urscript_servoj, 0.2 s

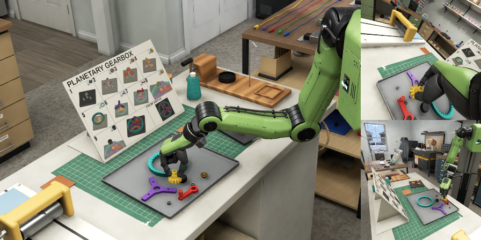R joints 6 16 104 -76 27, 515 -277 84, 1 1 -100, 92 -40 0, 5, tips 16 32 125, 17 60 126, 6 45 63, -10 43 55. Torso joints 848. Base. Camera 640 1036 1060, -10 -85 -52, -99 15 -6
servoj([0.1105, 0.2714, 1.8146, -1.3310, 0.4693])
rq_move(241)
set_thumb([0.016, 0.032, 0.125])
set_index([0.017, 0.060, 0.126])
set_middle([0.006, 0.045, 0.063])
set_ring([-0.010, 0.043, 0.055])
set_torso([0.848])
set_base([0.000, 0.000, 0.0000])

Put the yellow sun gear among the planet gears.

servoj([0.0762, 0.3552, 1.8260, -1.3555, 0.6162])
rq_move(255)
set_thumb([0.018, 0.050, 0.119])
set_index([0.019, 0.043, 0.120])
set_middle([0.006, 0.044, 0.063])
set_base([0.000, 0.000, 0.0003])
